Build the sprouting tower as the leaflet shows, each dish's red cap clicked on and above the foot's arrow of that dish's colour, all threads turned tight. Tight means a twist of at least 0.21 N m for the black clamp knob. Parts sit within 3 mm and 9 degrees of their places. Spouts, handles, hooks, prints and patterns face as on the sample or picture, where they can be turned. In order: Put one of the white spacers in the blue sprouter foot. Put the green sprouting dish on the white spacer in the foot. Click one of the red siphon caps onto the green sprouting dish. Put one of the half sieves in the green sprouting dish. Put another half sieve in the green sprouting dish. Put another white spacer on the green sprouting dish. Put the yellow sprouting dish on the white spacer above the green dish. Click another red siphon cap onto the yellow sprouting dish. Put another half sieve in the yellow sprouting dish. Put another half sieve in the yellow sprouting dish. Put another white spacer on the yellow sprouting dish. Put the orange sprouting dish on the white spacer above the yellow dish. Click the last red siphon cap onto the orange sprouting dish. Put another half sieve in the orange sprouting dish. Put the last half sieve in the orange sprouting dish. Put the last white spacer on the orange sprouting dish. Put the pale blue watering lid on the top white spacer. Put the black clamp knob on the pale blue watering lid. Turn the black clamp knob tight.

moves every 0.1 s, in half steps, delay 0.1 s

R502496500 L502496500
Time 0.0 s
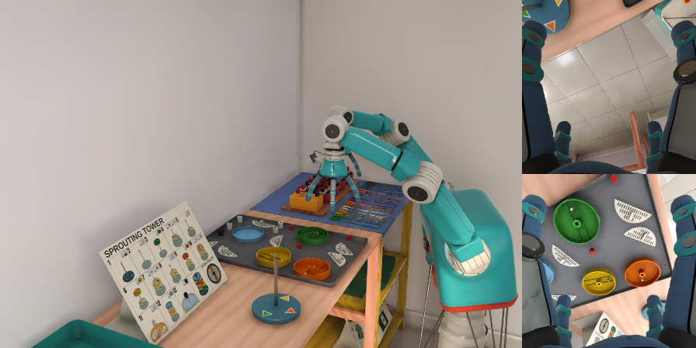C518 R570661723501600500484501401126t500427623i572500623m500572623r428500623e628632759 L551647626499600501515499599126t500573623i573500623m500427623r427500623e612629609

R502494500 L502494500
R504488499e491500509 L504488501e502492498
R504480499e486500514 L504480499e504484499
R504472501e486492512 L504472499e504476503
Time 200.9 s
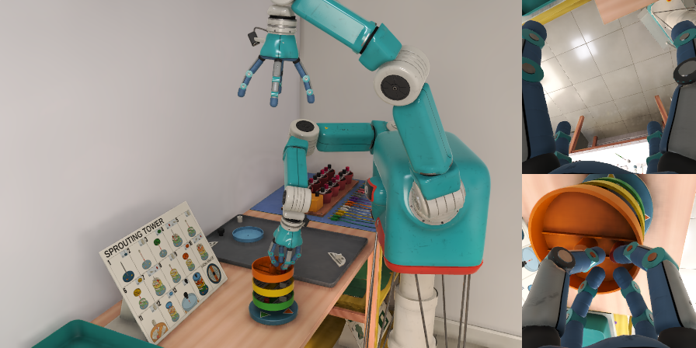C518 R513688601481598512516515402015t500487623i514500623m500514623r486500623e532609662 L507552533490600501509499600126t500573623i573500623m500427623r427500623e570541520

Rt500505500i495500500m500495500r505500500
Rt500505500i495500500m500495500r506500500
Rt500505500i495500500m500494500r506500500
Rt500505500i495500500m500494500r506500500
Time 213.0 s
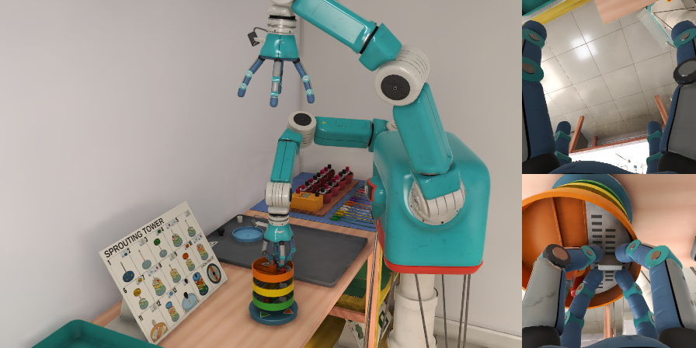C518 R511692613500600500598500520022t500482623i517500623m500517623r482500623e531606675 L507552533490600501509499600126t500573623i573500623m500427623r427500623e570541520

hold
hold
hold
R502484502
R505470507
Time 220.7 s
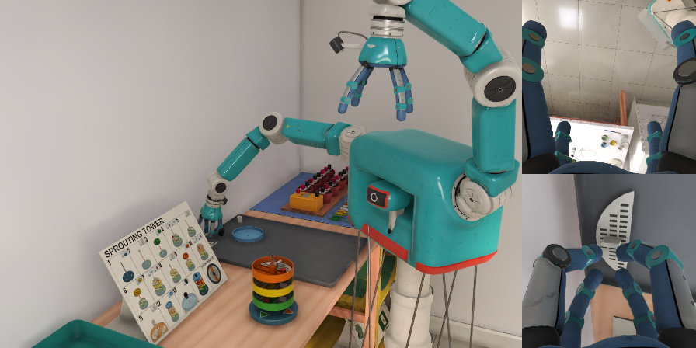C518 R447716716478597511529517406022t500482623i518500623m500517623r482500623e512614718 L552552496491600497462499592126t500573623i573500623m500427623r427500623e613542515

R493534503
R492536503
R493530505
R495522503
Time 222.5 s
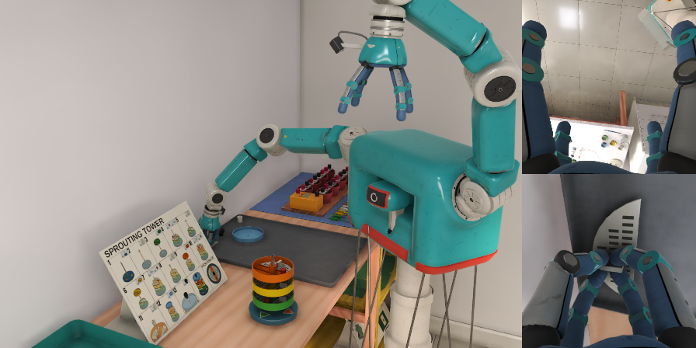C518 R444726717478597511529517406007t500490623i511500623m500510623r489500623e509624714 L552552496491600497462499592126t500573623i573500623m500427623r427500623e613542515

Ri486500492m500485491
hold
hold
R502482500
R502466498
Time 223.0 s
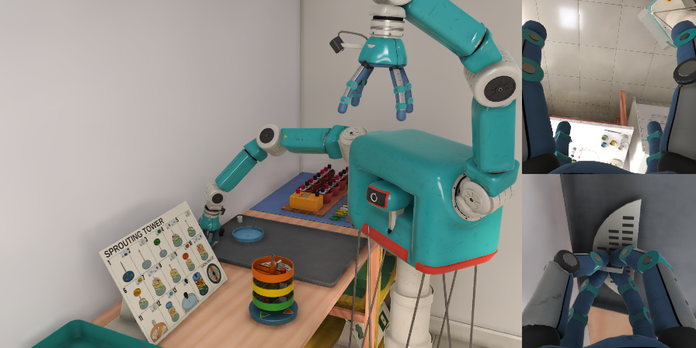C518 R444726717478597511529517406006t500491622i510500622m500510623r489500622e509624714 L552552496491600497462499592126t500573623i573500623m500427623r427500623e613542515

R505446493500498498500e506454511
R511436481500494498500e508444511
R523442455500488498500
R535454430499480496500
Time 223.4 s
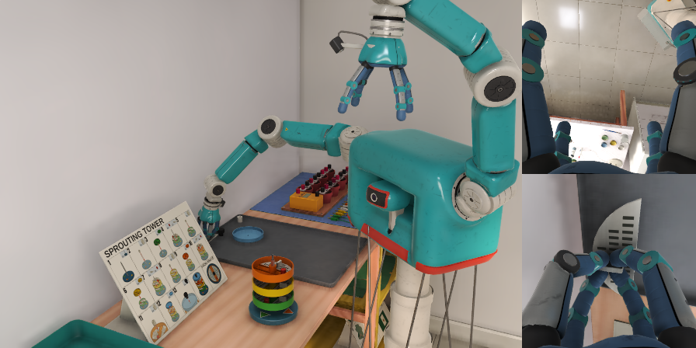C518 R445716715479597511532517407006t500491622i510500622m500510623r489500622e511616717 L552552496491600497462500592126t500573623i573500623m500427623r427500623e613542515

R539462417499474496500
R541462411501472496500
R542462407501472496500e501464492
R544462407499472496500e499468490
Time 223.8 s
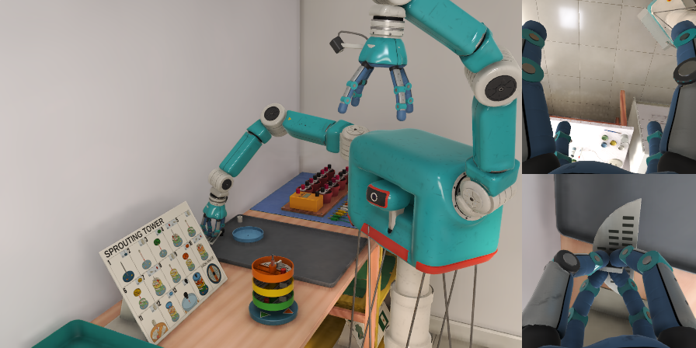C518 R453707698480598507548516414006t500491622i510500622m500510623r489500622e513606718 L552552496491600497461500592126t500573623i573500623m500427623r427500623e613542514

R544462407499472496500e498476490
R542462409498472498500e496478487
R542462407498472498500e492482483
R542462407498470498500e489480476
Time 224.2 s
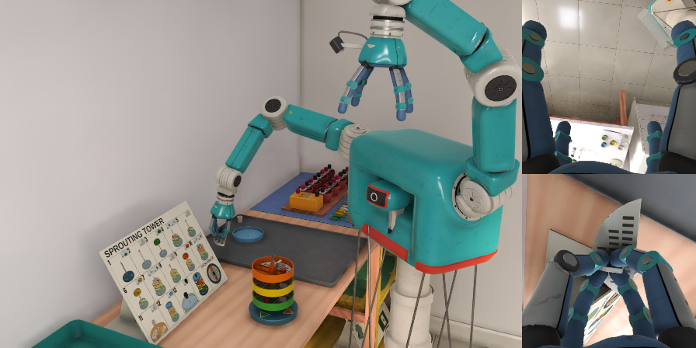C518 R462699677481598502566514426006t500491622i510500622m500510623r489500622e512600716 L552552496491600497462500592126t500573623i573500623m500427623r427500623e613541514

R542462409498470498500
R542462407500472498500
R544462407500472500500
R542462409498472500500
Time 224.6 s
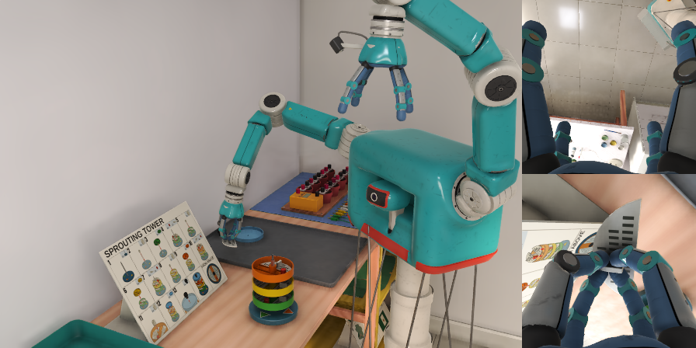C518 R471691657482598497581513442006t500491622i510500622m500510623r489500622e510596710 L552552496491600497461500592126t500573623i573500623m500427623r427500623e613542514

R540462407498472500500e481480449
R538464405498470500500e480480442
R528466403498470500500e481486439
R517470399498470500500e478494428
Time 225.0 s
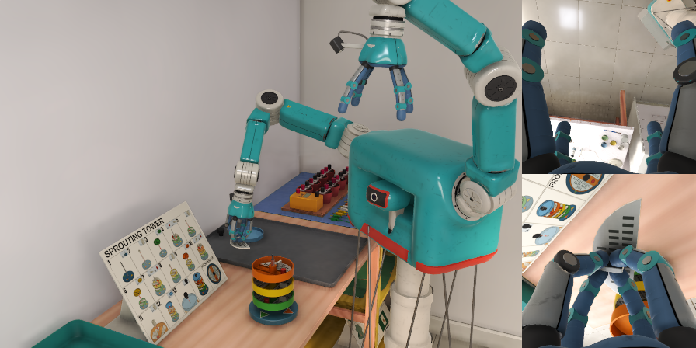C518 R479684636483598493591513461006t500491622i510500622m500510623r489500622e506592699 L552552496491600497462500592126t500573623i573500623m500427623r427500623e613542515

R497480396498468502500e477500422
R489490399497468504500
R510496406497468504500
R538496419495468503500
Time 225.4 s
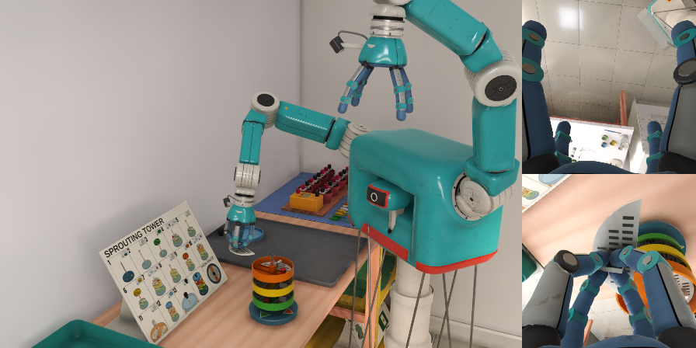C518 R480680614484598488598514484006t500491622i510500622m500510623r489500622e501592683 L552552496491600497462499592126t500573623i573500623m500427623r427500623e613541514

R565498433495470503500e498498447
R580502449497474504500
R569508468499480504500
R551514485500486502500
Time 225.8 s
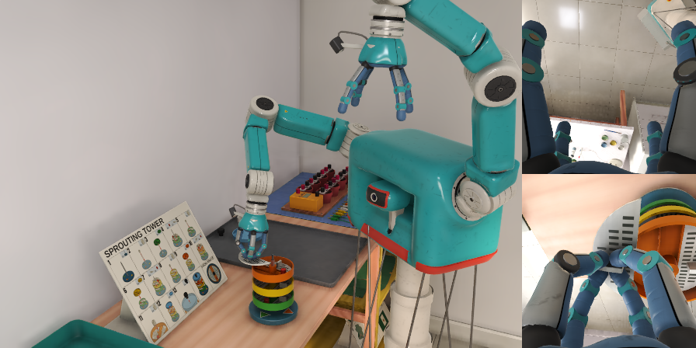C518 R492680598485597482599516505006t500491622i510500622m500510623r489500622e500592671 L552552496491600497461499592126t500573623i573500623m500427623r427500623e613542515

R530520500
R517522511
R509514509
hold
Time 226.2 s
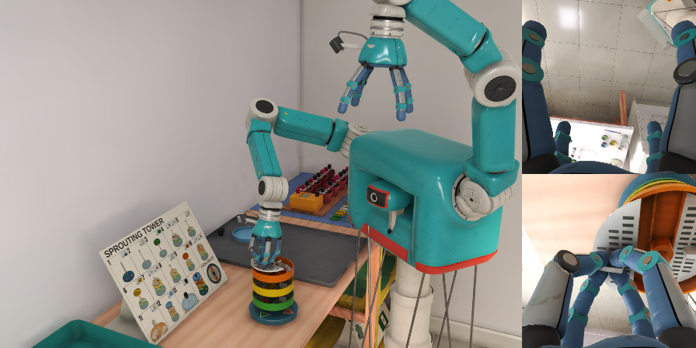C518 R500685597486597481598517512006t500491622i510500622m500510623r489500622e499594668 L552552496491600497462499592126t500573623i573500623m500427623r427500623e613542515

hold
R505502507498498500500
R508510511498494500500
R507520509
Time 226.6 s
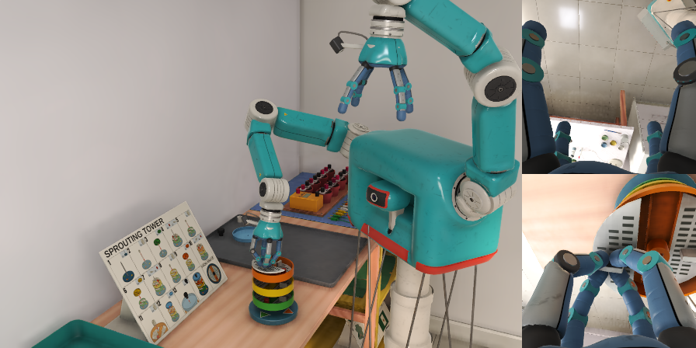C518 R500686598486597480598517512006t500491622i510500622m500510623r489500622e499594669 L552552496491600497462499592126t500573623i573500623m500427623r427500623e613542515

R504524503
R500524500
R500518500t500507496i489500494m500488493r510500494
R502510502t500503499i496500498m500496498r504500498
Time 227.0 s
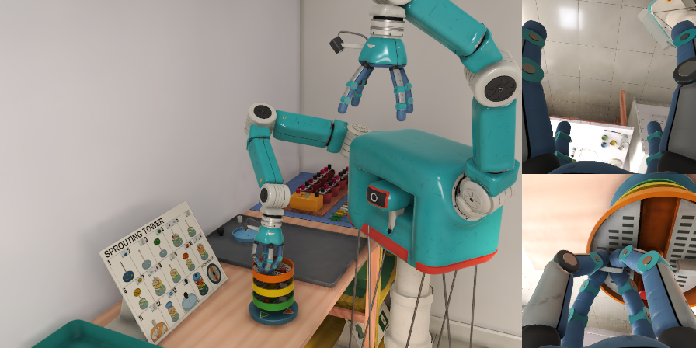C518 R501691599487597480598516514006t500491622i510500622m500510623r489500622e498598669 L552552496491600497462499592126t500573623i573500623m500427623r427500623e613542515

Rt500499500i501500500m500501500r499500500
Rt500498500i502500500m500502500r498500500
Rt500497500i503500500m500503500r497500500
Rt500496500i504500500m500504500r496500500
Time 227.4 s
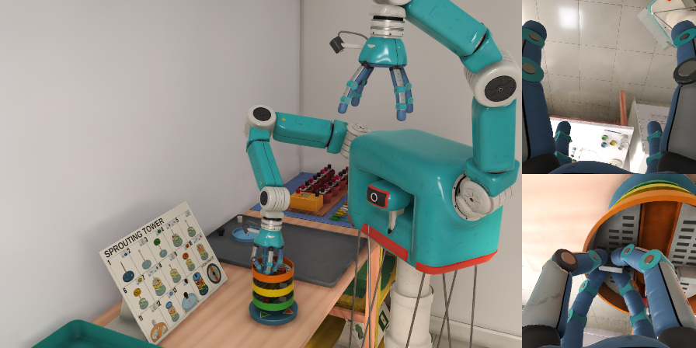C518 R501692599487597480598516514011t500488623i512500623m500512623r487500622e498599669 L552552496491600497461499592126t500573623i573500623m500427623r427500623e613542515

hold
Rm500503500r499500500
Rt500498500r499500500
Ri501500500
Ri501500500m500501500
R502494500t500499500r499500501
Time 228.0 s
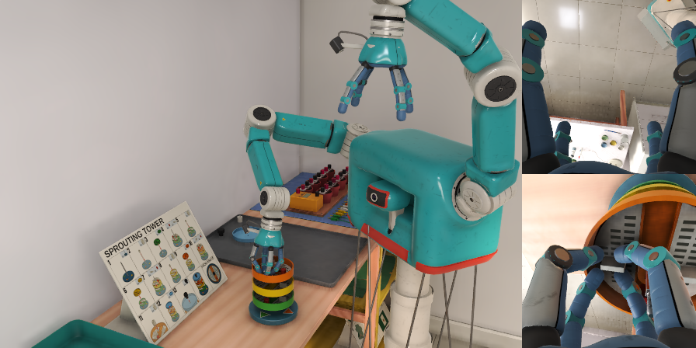C518 R501692599487597480598516514020t500484623i516500623m500516623r484500622e498599669 L552552496491600497462499592126t500573623i573500623m500427623r427500623e613542515

R502492500
R502492500i501500500
hold
hold
